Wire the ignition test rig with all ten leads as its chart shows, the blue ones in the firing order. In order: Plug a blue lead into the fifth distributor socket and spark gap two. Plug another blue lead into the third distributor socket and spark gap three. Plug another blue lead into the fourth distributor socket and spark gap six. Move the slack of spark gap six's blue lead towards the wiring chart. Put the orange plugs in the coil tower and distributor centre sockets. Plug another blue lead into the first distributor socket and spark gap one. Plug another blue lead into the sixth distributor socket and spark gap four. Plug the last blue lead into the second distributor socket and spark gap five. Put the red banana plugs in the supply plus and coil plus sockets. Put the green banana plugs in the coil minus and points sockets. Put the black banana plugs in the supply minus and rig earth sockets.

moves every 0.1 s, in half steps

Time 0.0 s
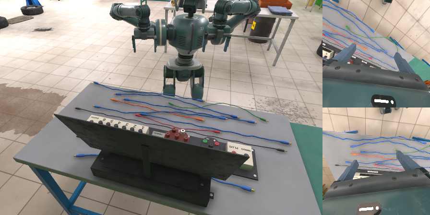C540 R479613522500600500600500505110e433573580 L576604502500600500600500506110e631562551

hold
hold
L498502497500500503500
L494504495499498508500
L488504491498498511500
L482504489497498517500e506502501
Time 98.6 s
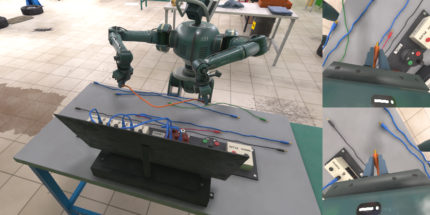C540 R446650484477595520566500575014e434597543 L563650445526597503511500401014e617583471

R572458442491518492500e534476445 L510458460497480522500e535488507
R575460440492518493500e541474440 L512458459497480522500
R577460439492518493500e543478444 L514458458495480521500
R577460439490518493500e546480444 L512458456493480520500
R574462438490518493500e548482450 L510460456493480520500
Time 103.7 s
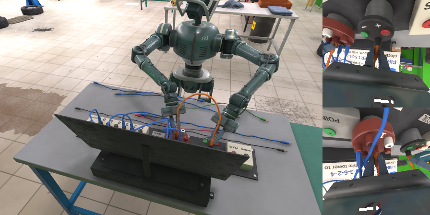C540 R522662404518569430597500525014e471612503 L561663390448568448571499429014e639607470

R498554504 L502558503
R498552504 L502556503
R500530503 L501534502
R500506500 L500508500e490486497
R500500500 L500502500
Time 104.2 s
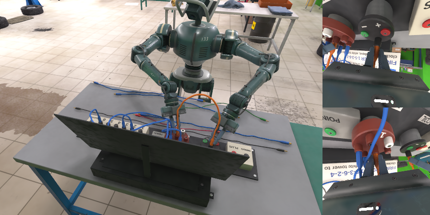C540 R522662404518571432597500525014e471611503 L561663390449571450570500429014e639606470

R498498501
hold
hold
hold
hold
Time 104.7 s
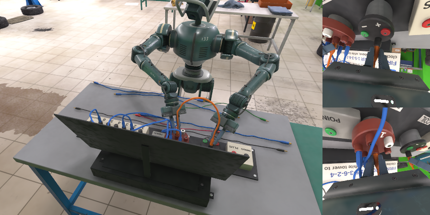C540 R522662404518572433597500525014e472610503 L561663390450571451570500429014e638605470

R500498503501500502510 L501500502502500499510
hold
hold
hold
L498498501
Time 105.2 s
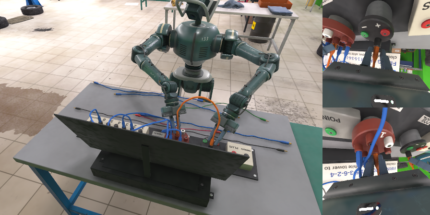C540 R522662404517572433597500525014e472610503 L561664390450572451570500429024e638605470

hold
hold
hold
hold
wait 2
R496494505 L504494505
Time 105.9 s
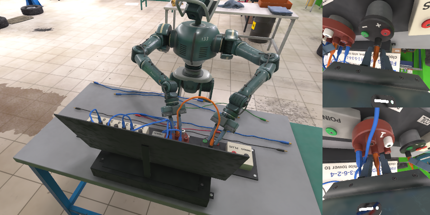C540 R522661404517572433597500525023e472610503 L561663390450572451570500429024e638605470

R494486512 L510486510
R493472525 L519472519
R490460537 L526460525
R485448551 L536450536
R478446558503498500508 L541446546500502497508
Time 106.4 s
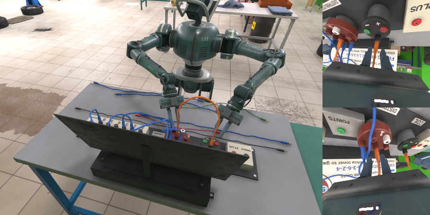C540 R519653412517572433597500525024e464604508 L567655396450571451570500429024e647600474

R467454564508496501500e450464539 L541454559505506494500
R455468568514494502500e449468545 L537468567508510491500e548478535
R441486568519490506500e448480548 L531486576512516486500e540482530
R430502566523486508500e452492545 L527500584516520481500e531488525
R423510564526486508500e454498546 L525510588518520477500e527492523
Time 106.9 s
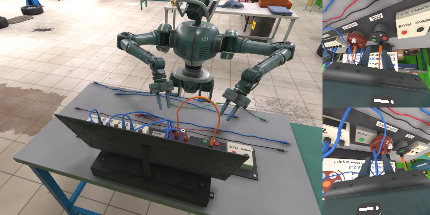C540 R507645429518580442595501531032e449597520 L576647413453579461564500423032e660595483

R418514565529486509500e460500544 L525514588518522477500e519492519
R418514565528484512500e465500543 L525516588517522475500
R418512565528484512500e470500540 L525514588517522475500
R417512566527486513500e471500541 L526514590515522474500
R416512564527486513500e476500538 L526514590514522472500
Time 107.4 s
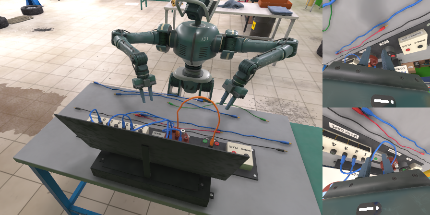C540 R485648446516593466590500544032e440598532 L583650437466592481547500412032e665593488

R416512564527486513500e479500535 L526512590514522472500
R416510564525486514500e480500534 L527512587513522473500
R416510564525484517500e482500533 L525512585510522473500
R416512564525486517500e486500528 L523512582509522471500
R417512566523486515500e485500533 L516514575509522471500
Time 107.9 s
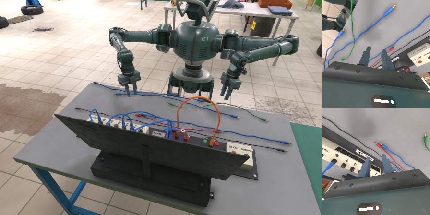C540 R460652466505600493582500557032e434598542 L591654463491600497526499403032e666590490

R420514571522486516500 L504516569507520472500
R426516574520486517500 L488518558505520474500
R428520578520488517500 L477520549505520474500
R429522579519488516500 L469522542504520475500
R432522580519488516500 L464522539502518476500
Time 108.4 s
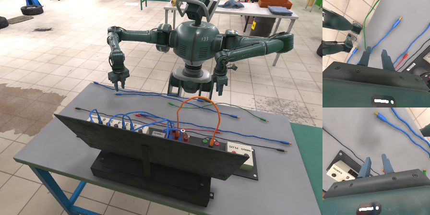C540 R441656485491599510575500566032e429600554 L588658478514599501508500400032e650583481

R433520581519488519500 L463520537502518476500
R431520582519486519500e489510555 L462520536499518476500
R430522581517486517500e491510556 L463522537499518476500
R432520580516488518500 L463522537499520476500
R432520580516488518500 L462520536497520475500
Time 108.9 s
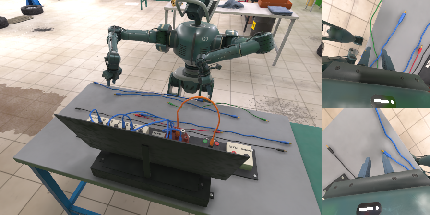C540 R422663508472593524566500575032e426605570 L578664488537593497490500400032e620581472

R432520580517488520500 L462520536495518476500
R431520578515486521500 L462520536495518476500e384508508
R431520578515486521500 L463520534495518476500
R432520580514488519500 L463520534493520478500
R434522576513488521500 L462520533493518478500
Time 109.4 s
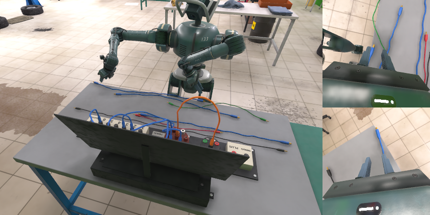C540 R401669532450580533556500583032e427612588 L567670499557580482470500405032e588585475

R441526565510490517500 L470524527493516480500
R450528554508492514500 L480528520494512485500
R463530537505494511500 L488532511497508490500
R475530523505496506500 L495532506499506496500
R487524512 L501526502
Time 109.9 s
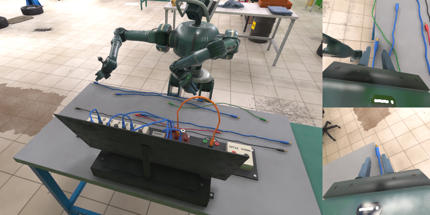C540 R389676545439571535550500587032e430616598 L561677503565571473461500408032e572593481

R494516505 L503516498
R498508501 L503508498500500500500
hold
hold
hold
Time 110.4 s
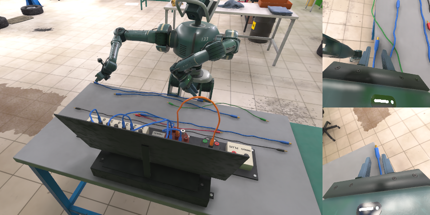C540 R388679546439571535549500587032e430616598 L562680503565571472460500408032e571594481

R494504505 L511506495
R484510509 L523512488
R473518517 L533522484e528522477
R467524519 L537530480e531530475
R471528518 L529534486e518528484
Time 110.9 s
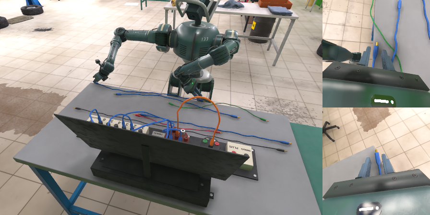C540 R381683550439571535550500587032e430616599 L569685499565571472460500408032e576598476

R479528513 L515530494e504522495
R488524507e497492490 L506522498e499516498
R497520502 L502512499
R500514500 L500506500
R500510500
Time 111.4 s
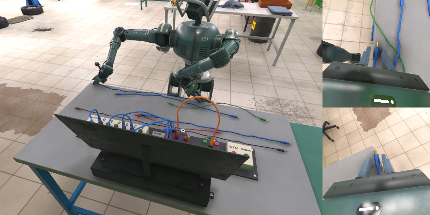C540 R379688551438571535550500587031e429615596 L571689499565571472460500408032e577602476

hold
hold
R500506500500500500468 L499504498500500500468
hold
L500504503
R503506508
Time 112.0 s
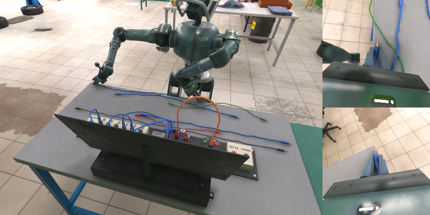C540 R379688550437570534549501587014e429615596 L570689498565570471460499408014e576602476

hold
hold
hold
hold
R504498505502502496500 L500496503
R505488504 L498484504503498500500
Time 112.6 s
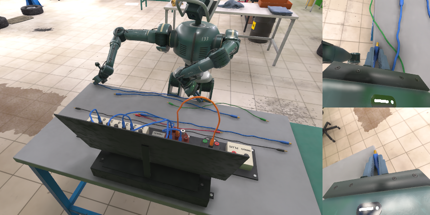C540 R379688551438570535550500587014e429615596 L570689499565571471460500408014e576601476

R506466495498504494500 L496464498504496505500
R513446488494506492500 L494446495504492509500
R520430480491508487500 L494432492506486515500
R524420475490512483500 L493420490507482520500
R526414471489516481500 L493414488508478524500
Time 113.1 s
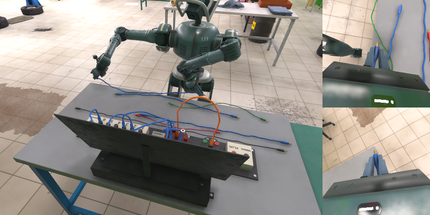C540 R384673547448579534555500583014e430615600 L569673497558579481469500405014e589590473

R528412470486516478500 L492412486507476527500e589442499
R526410468485516479500 L493410483506476528500e591448505
R525410467483516480500 L491410482505478526500e587456511
R526414461483516480500 L491414477505478526500e579464514
R525422457483516480500 L488420474503478525500
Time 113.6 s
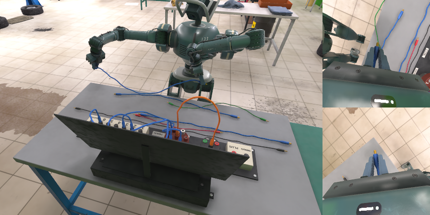C540 R391648538470592526567501574014e428613594 L566648492538592497491500400014e614576474

R518444460485512483500 L489440475501482519500
R511462467489508488500 L492460479499486513500
R508468470490508490500e497482475 L492470479498490511500
R509470471490508490500e497472480 L492470479498490511500e514494505
R510466460487508489500e499464476 L489464471499488513500e522494509
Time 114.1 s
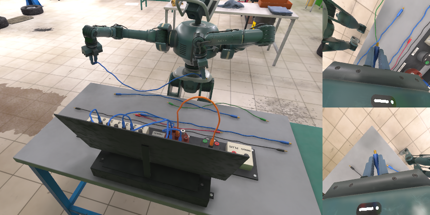C540 R395636529484597518573499568014e427607586 L564636486525597501505500400014e624573476

R514448435481512484500 L482452456499482518500
R518438420476516481500 L480442443497478522500
R519440414473516480500 L478438437496478525500
R518440413471514481500 L477438438495478524500
R521438413471514481500 L477438438494478522500
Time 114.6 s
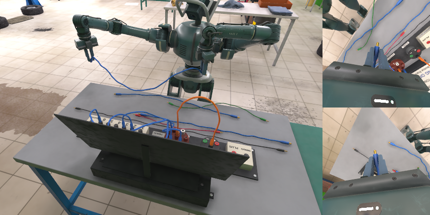C540 R399620508502600497582500558014e428594572 L558621471504600501524500403014e630572478

R526444414473514483500 L478444439494480522500e506488508
R536454417478514487500 L481454444493480520500
R549464422483512490500 L484462447491482519500
R563476427487510492500 L486476453492484516500
R574486428489510495500e509484476 L486486458493484515500
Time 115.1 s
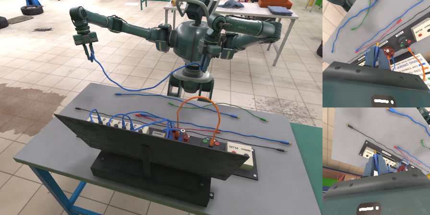C540 R411609485513596477588500547014e431588560 L553609456486599494541500409014e631571479

R580490429492510496500e513482473 L485488459492486513500
R582490430493510498500e515482469 L488490459492486513500
R581492431493510498500 L488492459492486513500
R584492431493508498500 L488490459492486513500
R582492430493508498500 L486490461492486513500
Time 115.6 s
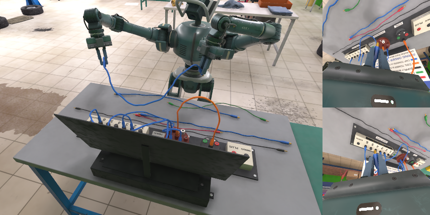C540 R434606465513594469592500539014e435583551 L549606445476596485554500416014e631572479

R581492431493510498500e527480455 L489490461491488512500e498498501
R581490431493510498500e530478453 L488490459491488512500e498496504
R582490430492508499500e535482450 L488488459491486512500
R582492430492508499500e538484447 L488488459491486512500
R579496432492508496500e539486449 L488494459489486513500
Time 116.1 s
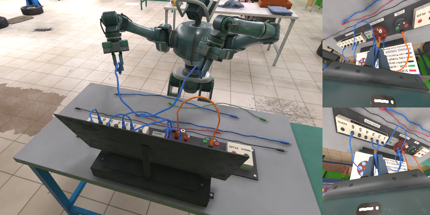C540 R457603446512592463595500531014e445578537 L546603433468591474564500423014e629572478

R572504435490508497500 L489504461489488513500
R561522441489508498500 L487520465488490511500
R545544450488504497500 L484542467488492511500
R531568455486502495500 L479564471489496513500
R517586463484502495500e482536496 L475584473489500513500
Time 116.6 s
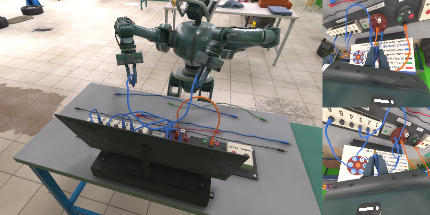C540 R472612430512587453597500525014e450581527 L542612424461584462570500429014e630577476

R511596467482500496500e478540501 L477594475487500512500
R509600468482498496500e480546500 L475596476487500512500
R509600468482500496500e484550495 L475598476487500512500
R508600470484500495500e488550491 L477598475488500514500
R507596472484500495500e495546486 L477592479489500513500
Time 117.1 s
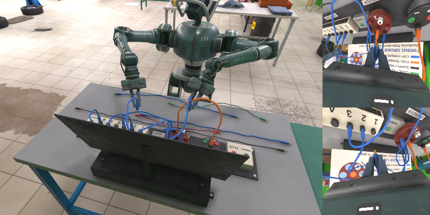C540 R474639421516578440597500525014e445593526 L535638417451573452570500429014e631589471

R508590474485500496500e499544486 L480586480490500510500
R508576477489500498500e504540485 L483574483492500506500
R504558482493500498500e507532482 L488560487495500504500
R503542488 L491542492497500502500
R502526493 L494526495
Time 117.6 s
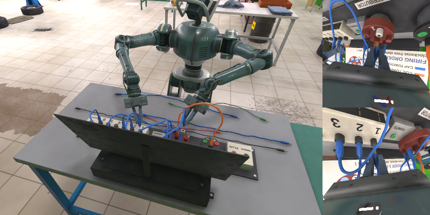C540 R476659415518572433597500525014e446603522 L530657413447567448570500428014e627600467

R500514497 L498512497
hold
L502500499
hold
hold
hold
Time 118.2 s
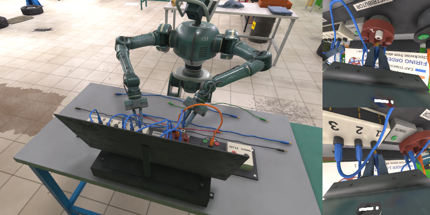C540 R476660415518572433597500525014e447604522 L530659413447567448570500429014e626601467

R500502500 L500504500
R500504500 L500508500
R500508500 L500512500
R500512500 L500516500
R500514500 L500518500
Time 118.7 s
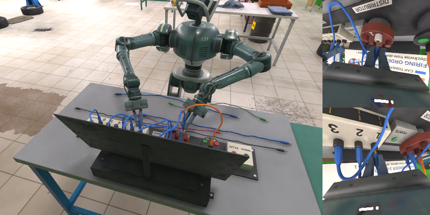C540 R476662415518572433597500525014e447605522 L530661413447567448570500429014e626603467

R500516500 L500518500
R500516500 L500514500
R500516500 L501514502e497502500
L500514500e497502500
R500514500 L500514500e497500500
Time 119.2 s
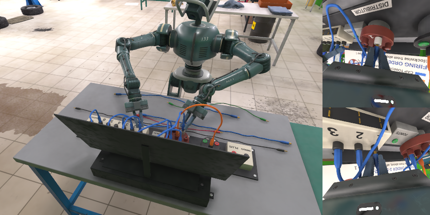C540 R476664415518571432597500525014e447606521 L530664413447566447570499429014e626604467

hold
hold
R500524500 L501518502
R500534500 L501528502
R500540500 L501538502
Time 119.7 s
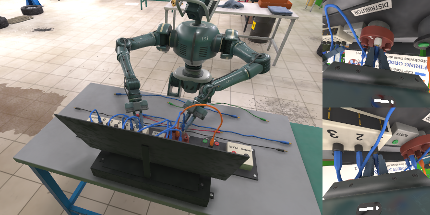C540 R476665415517571431597500525014e447607521 L530665413446565446570499429014e626605467

R498548501 L501546502
R498554501 L501550502
R500560503 L502552503
R500560503 L502554503
R500548503 L502550503
